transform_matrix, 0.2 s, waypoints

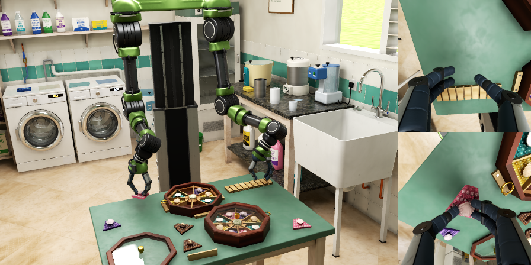R 400 -233 906, 16 0 -99, 41 91 6, 20, tips 0 -18 145, 12 19 147, -12 19 146. L 430 330 923, 0 0 -100, 3 -100 0, 36, tips 0 27 146, 12 -26 147, -12 -26 146. Base. Camera 2063 -218 1747, -93 15 -33, 17 98 -4
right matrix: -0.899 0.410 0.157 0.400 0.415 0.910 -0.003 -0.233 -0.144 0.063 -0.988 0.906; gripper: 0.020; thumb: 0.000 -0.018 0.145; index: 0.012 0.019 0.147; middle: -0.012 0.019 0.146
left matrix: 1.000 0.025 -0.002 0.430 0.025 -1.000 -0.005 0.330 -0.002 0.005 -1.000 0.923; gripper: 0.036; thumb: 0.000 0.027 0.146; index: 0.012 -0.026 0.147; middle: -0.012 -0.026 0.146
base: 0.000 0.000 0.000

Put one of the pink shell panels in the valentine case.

right matrix: -0.557 0.803 0.211 0.402 0.825 0.563 0.038 -0.162 -0.088 0.195 -0.977 0.906; gripper: 0.005; thumb: 0.000 -0.013 0.143; index: 0.012 0.015 0.146; middle: -0.012 0.016 0.146
left matrix: 1.000 0.025 -0.001 0.430 0.025 -1.000 -0.006 0.330 -0.001 0.006 -1.000 0.923; thumb: 0.000 0.026 0.146
